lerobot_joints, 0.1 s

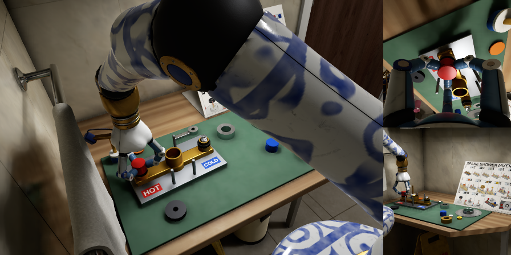R joints -44 50 -32 84 30 55 56, 555 220 66, 0 0 -100, 62 -79 0, 28, tips 0 -22 131, 20 11 132, -18 12 131. Torso joints 526. Camera 76 300 566, 69 -34 -64, -48 -87 -6
{"j1.pos": -44.3, "j2.pos": 50.1, "j3.pos": -31.9, "j4.pos": 83.6, "j5.pos": 30.0, "j6.pos": 54.6, "j7.pos": 56.2, "grip.pos": 20, "thumb_x.pos": 0.0, "thumb_y.pos": -22.2, "thumb_z.pos": 131.2, "index_x.pos": 19.7, "index_y.pos": 10.6, "index_z.pos": 132.0, "middle_x.pos": -18.4, "middle_y.pos": 12.3, "middle_z.pos": 131.4, "t1.pos": 525.8}

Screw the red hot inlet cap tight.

{"j1.pos": -46.9, "j2.pos": 51.2, "j3.pos": -35.9, "j4.pos": 83.9, "j5.pos": 33.7, "j6.pos": 55.6, "j7.pos": 67.7, "grip.pos": 10, "thumb_x.pos": 0.0, "thumb_y.pos": -16.1, "thumb_z.pos": 127.9, "index_x.pos": 7.1, "index_y.pos": 5.2, "index_z.pos": 124.4, "middle_x.pos": -8.2, "middle_y.pos": 4.3, "middle_z.pos": 124.3, "t1.pos": 525.6}
